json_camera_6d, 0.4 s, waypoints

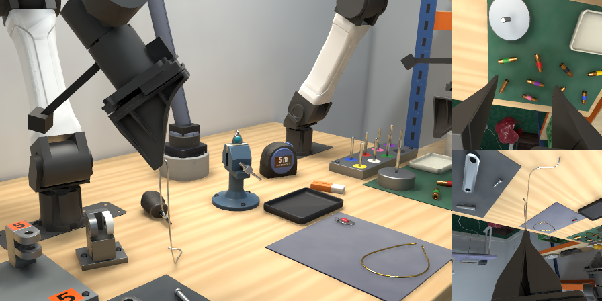R -87 11 608, 56 80 21, -3 -23 97, 0. L 409 -40 938, -5 96 28, 74 -15 65, 75. Camera 335, 2 -96 -28
{"right": {"position": [-0.087, 0.011, 0.608], "rotation": [-0.825, 0.555, 0.108, -0.028, -0.231, 0.973], "gripper": 0.000}, "left": {"position": [0.409, -0.040, 0.938], "rotation": [-0.670, -0.237, 0.703, 0.741, -0.152, 0.654], "gripper": 0.075}}

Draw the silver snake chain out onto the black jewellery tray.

{"right": {"position": [-0.089, 0.012, 0.606], "rotation": [-0.825, 0.555, 0.108, -0.028, -0.231, 0.973], "gripper": 0.000}, "left": {"position": [0.409, -0.040, 0.938], "rotation": [-0.670, -0.237, 0.703, 0.741, -0.152, 0.654], "gripper": 0.075}}
